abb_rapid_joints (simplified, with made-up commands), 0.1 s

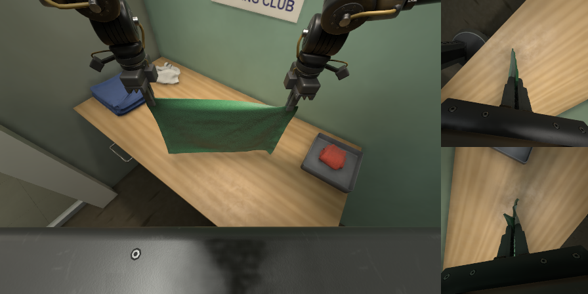R joints 122 28 -121 106 -67 23 75, 520 -230 1161, 1 0 -100, -100 0 -1, 4. L joints 123 27 -118 104 -71 25 74, 521 219 1182, 0 0 -100, 100 0 0, 3. Torso joints 851. Base. Head 0 57. Camera 121 0 1534, 54 0 -84, 0 -100 0
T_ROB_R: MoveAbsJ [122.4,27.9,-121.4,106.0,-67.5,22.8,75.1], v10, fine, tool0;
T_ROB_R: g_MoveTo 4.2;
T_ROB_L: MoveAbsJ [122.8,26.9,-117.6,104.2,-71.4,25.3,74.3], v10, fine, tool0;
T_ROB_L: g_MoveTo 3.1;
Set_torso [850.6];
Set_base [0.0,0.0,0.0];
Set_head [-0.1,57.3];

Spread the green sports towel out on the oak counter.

T_ROB_R: MoveAbsJ [121.1,27.7,-121.6,106.3,-67.4,22.7,75.4], v60, fine, tool0;
T_ROB_R: g_MoveTo 1.3;
T_ROB_L: MoveAbsJ [121.5,26.7,-117.7,104.8,-71.4,24.8,74.9], v60, fine, tool0;
T_ROB_L: g_MoveTo 2.8;
